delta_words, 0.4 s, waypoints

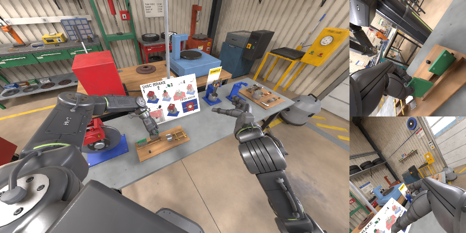R 177 265 317, -51 23 83, 84 -9 54, 81, tips 13 -10 103, 18 89 104, 3 90 105, -11 90 102, -24 88 86. L -128 586 424, 28 96 8, -42 5 90, 1, tips 13 -31 104, 21 -43 105, 5 -45 105, -8 -34 49, -18 -34 45. Base. Camera 1458, 0 72 69, 100 0 0

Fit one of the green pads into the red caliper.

R right 0 tipaway 0 L right 1 up 20 tipaway 0 close 1t501488496i498507497m499505497r500499498l500499498 B500500500
